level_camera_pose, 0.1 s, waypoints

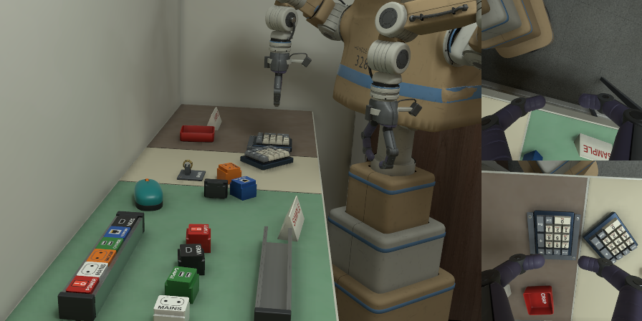R 114 372 1608, 0 100 0, -9 0 -100, 40, tips 0 -29 130, 0 27 131. L 311 408 1213, 0 100 0, 25 0 -97, 39, tips 0 29 130, 0 -27 131. Base. Camera 1355, 1 32 95, 100 -4 0
R529593652500600500491500400040t500500500i500500500 L578602553500600500525500403039t500500500i500500500 B500500500

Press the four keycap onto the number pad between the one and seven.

done
